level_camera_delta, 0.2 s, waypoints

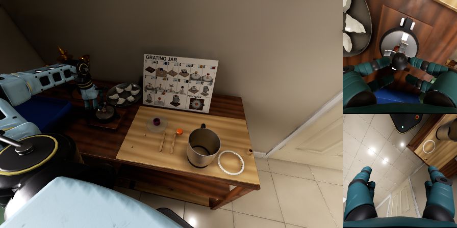R 421 146 23, 0 100 0, -48 0 88, 112, tips 19 -66 131, 19 66 131, -19 66 131, -19 -66 131. L -383 513 500, 0 100 -1, 13 -1 -99, 31, tips 19 23 109, 19 -24 109, -19 -18 106, -19 18 106. Base. Head 33 49. Camera 626, 0 75 66, 100 0 0

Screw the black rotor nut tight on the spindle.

R500500500500500500500i500500500m500500500r500500500 L506499495500448500501t500502500i500500500m500495502r500505502 B500500500
